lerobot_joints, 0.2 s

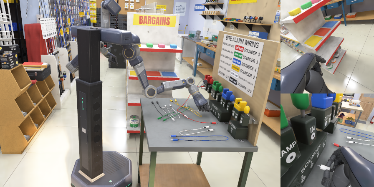R joints 64 32 -31 69 -25 -76 110, 392 -672 29, 37 -33 -87, -67 -75 0, 1, tips 17 34 106, 18 57 108, 7 44 67, -10 41 60, -21 40 54. L joints 100 46 -77 131 55 -86 30, 375 287 181, 4 -26 -97, -98 -17 0, 72, tips 15 12 123, 15 -106 124, 6 -44 74, -10 -40 66, -21 -39 59. Torso joints 627. Base. Camera -1055 -1277 661, 72 61 -33, 66 -75 5
{"right_j1.pos": 64.2, "right_j2.pos": 32.3, "right_j3.pos": -31.4, "right_j4.pos": 69.1, "right_j5.pos": -25.3, "right_j6.pos": -76.4, "right_j7.pos": 109.5, "right_grip.pos": 1, "right_thumb_x.pos": 17.2, "right_thumb_y.pos": 34.4, "right_thumb_z.pos": 106.2, "right_index_x.pos": 18.4, "right_index_y.pos": 57.1, "right_index_z.pos": 108.2, "right_middle_x.pos": 6.6, "right_middle_y.pos": 43.6, "right_middle_z.pos": 67.1, "right_ring_x.pos": -10.2, "right_ring_y.pos": 41.3, "right_ring_z.pos": 60.0, "right_little_x.pos": -21.2, "right_little_y.pos": 40.2, "right_little_z.pos": 54.2, "left_j1.pos": 100.0, "left_j2.pos": 46.2, "left_j3.pos": -77.1, "left_j4.pos": 130.9, "left_j5.pos": 55.0, "left_j6.pos": -85.7, "left_j7.pos": 29.7, "left_grip.pos": 75, "left_thumb_x.pos": 15.1, "left_thumb_y.pos": 12.3, "left_thumb_z.pos": 123.0, "left_index_x.pos": 15.5, "left_index_y.pos": -105.5, "left_index_z.pos": 123.8, "left_middle_x.pos": 6.1, "left_middle_y.pos": -43.8, "left_middle_z.pos": 74.2, "left_ring_x.pos": -10.0, "left_ring_y.pos": -40.0, "left_ring_z.pos": 66.3, "left_little_x.pos": -21.0, "left_little_y.pos": -38.5, "left_little_z.pos": 59.3, "t1.pos": 627.5, "forward.pos": 0.0, "left.pos": 0.0, "turn_left.pos": 0.0}

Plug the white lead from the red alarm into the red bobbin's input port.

{"right_j1.pos": 63.6, "right_j2.pos": 33.2, "right_j3.pos": -30.9, "right_j4.pos": 70.8, "right_j5.pos": -24.4, "right_j6.pos": -78.9, "right_j7.pos": 108.4, "right_grip.pos": 0, "right_thumb_x.pos": 18.2, "right_thumb_y.pos": 42.4, "right_thumb_z.pos": 102.2, "right_index_x.pos": 19.4, "right_index_y.pos": 49.1, "right_index_z.pos": 104.2, "right_middle_x.pos": 6.6, "right_middle_y.pos": 44.6, "right_middle_z.pos": 67.1, "right_ring_x.pos": -10.2, "right_ring_y.pos": 41.3, "right_ring_z.pos": 59.0, "right_little_x.pos": -21.2, "right_little_y.pos": 40.2, "right_little_z.pos": 53.2, "left_j1.pos": 100.0, "left_j2.pos": 46.2, "left_j3.pos": -77.1, "left_j4.pos": 130.9, "left_j5.pos": 55.0, "left_j6.pos": -85.7, "left_j7.pos": 29.6, "left_grip.pos": 75, "left_thumb_x.pos": 15.1, "left_thumb_y.pos": 12.0, "left_thumb_z.pos": 123.1, "left_index_x.pos": 15.7, "left_index_y.pos": -105.7, "left_index_z.pos": 124.2, "left_middle_x.pos": 6.1, "left_middle_y.pos": -43.8, "left_middle_z.pos": 74.1, "left_ring_x.pos": -10.0, "left_ring_y.pos": -40.1, "left_ring_z.pos": 66.0, "left_little_x.pos": -21.5, "left_little_y.pos": -38.4, "left_little_z.pos": 59.8, "t1.pos": 627.5, "forward.pos": 0.1, "left.pos": 0.0, "turn_left.pos": 0.0}
